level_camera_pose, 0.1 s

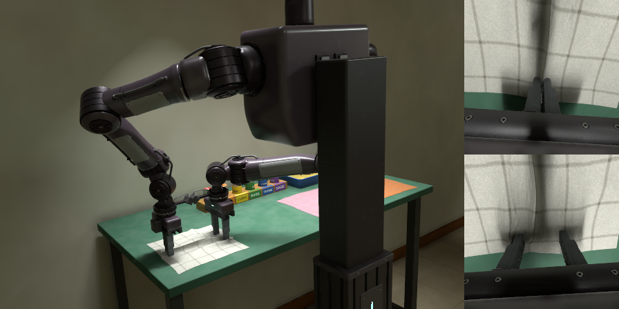R -73 578 1313, 0 100 0, -57 0 82, 50. L -230 578 1205, 0 100 0, 57 0 -82, 2. Base. Camera 1412, -1 23 97, 100 6 0
R482644578500600500443500582050 L443645551500600500557500418002 B500500500

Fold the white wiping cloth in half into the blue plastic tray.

R482645578500600500443500582050 L442645551500600500557500418000
